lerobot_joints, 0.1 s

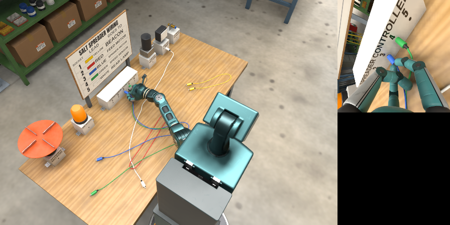R joints -60 39 57 79 -31 102, 328 660 45, 0 76 -64, 1 -64 -76, 17, tips 0 29 106, 10 6 151, -9 5 151. Torso joints 575. Base. Camera -379 -95 1320, 47 32 -83, 56 -83 0
{"j1.pos": -60.4, "j2.pos": 38.9, "j3.pos": 57.2, "j4.pos": 79.2, "j5.pos": -30.6, "j6.pos": 102.4, "grip.pos": 12, "thumb_x.pos": 0.0, "thumb_y.pos": 29.4, "thumb_z.pos": 105.9, "index_x.pos": 10.0, "index_y.pos": 5.8, "index_z.pos": 150.9, "middle_x.pos": -8.7, "middle_y.pos": 5.0, "middle_z.pos": 150.9, "t1.pos": 575.4, "forward.pos": 0.0, "left.pos": 0.0, "turn_left.pos": 0.0}

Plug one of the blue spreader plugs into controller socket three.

{"j1.pos": -61.0, "j2.pos": 41.1, "j3.pos": 52.9, "j4.pos": 82.6, "j5.pos": -29.7, "j6.pos": 98.3, "grip.pos": 1, "thumb_x.pos": 0.0, "thumb_y.pos": 29.4, "thumb_z.pos": 105.8, "index_x.pos": 0.6, "index_y.pos": 1.5, "index_z.pos": 145.9, "middle_x.pos": 1.3, "middle_y.pos": 0.0, "middle_z.pos": 145.6, "t1.pos": 575.4, "forward.pos": 0.0, "left.pos": 0.0, "turn_left.pos": 0.0}
